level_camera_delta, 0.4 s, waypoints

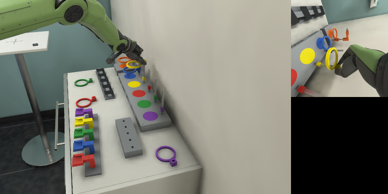R -12 455 1005, 70 69 18, -24 -1 97, 6, tips 16 32 124, 16 60 125, 7 45 63, -10 43 55. Base. Camera 602, 0 54 84, 100 0 0

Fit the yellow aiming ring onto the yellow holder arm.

R498509500497499498494t503511497i502489497m500500500r500500500 B500500500
